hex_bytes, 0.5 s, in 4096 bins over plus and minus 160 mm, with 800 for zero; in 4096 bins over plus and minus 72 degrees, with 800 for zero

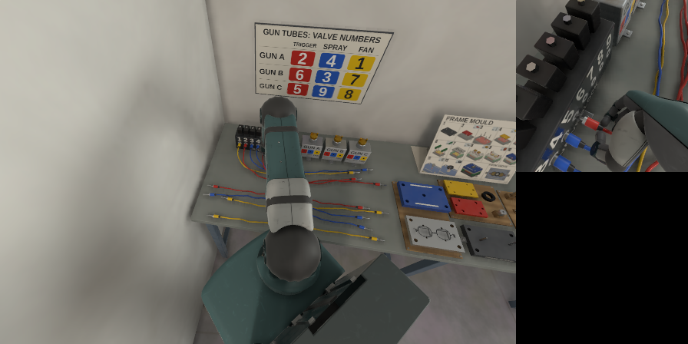R 18 911 758, -56 66 50, 72 69 -11, 3, tips 17 36 105, 18 62 108, 6 45 63. Base. Head -37 55. Camera 953, 0 82 57, 100 0 0

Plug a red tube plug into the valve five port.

7FD8077FC7FC8057FEFFF80C83680080C7C28008007FC86E800800800800800
